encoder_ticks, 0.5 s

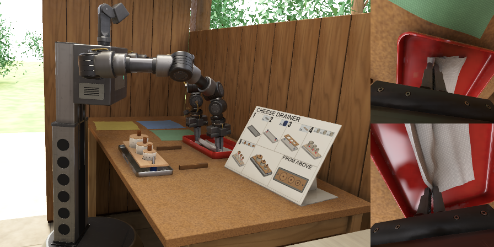R joints 96 3 -129 64 -51 16 -141, 650 -105 29, 11 6 -99, 87 48 13, 7. L joints 95 4 -118 88 -65 -1 113, 543 79 31, 11 6 -99, 87 48 13, 2. Torso joints 714. Base. Camera 522 -1693 458, -3 98 -19, 100 4 6
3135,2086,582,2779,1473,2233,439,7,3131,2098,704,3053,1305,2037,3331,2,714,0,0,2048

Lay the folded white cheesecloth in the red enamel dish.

3136,2073,574,2762,1454,2262,433,5,3129,2102,720,3073,1300,2053,3344,0,714,0,0,2048
